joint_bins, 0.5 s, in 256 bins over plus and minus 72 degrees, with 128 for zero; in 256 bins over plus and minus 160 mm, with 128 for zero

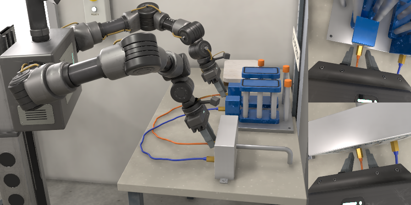R joints 112 18 -125 100 -61 -11 3, 625 -188 61, 45 -9 -89, -21 -98 0, 36. L joints 102 28 -112 78 -55 -4 -51, 716 234 63, 45 -10 -89, -21 -98 0, 36. Torso joints 640. Base. Camera 493 -1485 771, -4 92 -40, 100 2 -6

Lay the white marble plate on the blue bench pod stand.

130 128 129 131 126 129 130 83 131 139 133 147 127 117 145 155 128 128 128 128
